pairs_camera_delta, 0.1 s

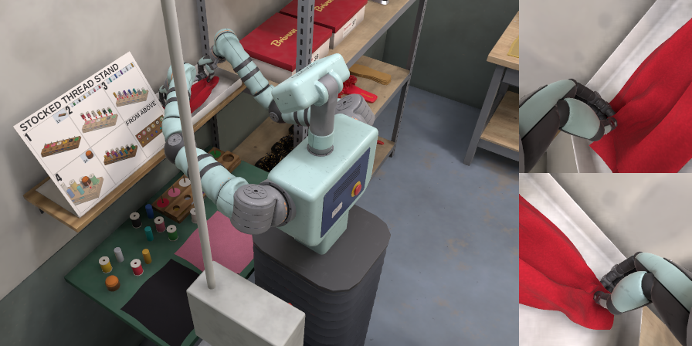R -187 -337 1910, 4 71 70, -80 -40 45, 0, tips 14 36 102, 17 49 104, 4 49 104. L -300 -225 1803, 4 71 70, 78 41 -46, 0, tips 14 -37 102, 18 -47 104, 4 -46 103. Base. Camera 1544, -2 -71 -71

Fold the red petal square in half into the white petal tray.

R: position x=+0 y=+1 z=+2 rotation rx=-0.1 ry=+0.1 rz=-0.1 grip=-1 thumb thumb_x=+2 thumb_y=+16 thumb_z=-7 index index_x=+0 index_y=-11 index_z=-5 middle middle_x=+0 middle_y=-6 middle_z=-2 | L: position x=+0 y=+0 z=+1 rotation rx=-0.1 ry=+0.0 rz=+0.0 grip=+1 thumb thumb_x=+2 thumb_y=-16 thumb_z=-7 index index_x=-1 index_y=+12 index_z=-4 middle middle_x=+0 middle_y=+3 middle_z=-1 | base forward=+0 left=+0 turn_left=+0.0
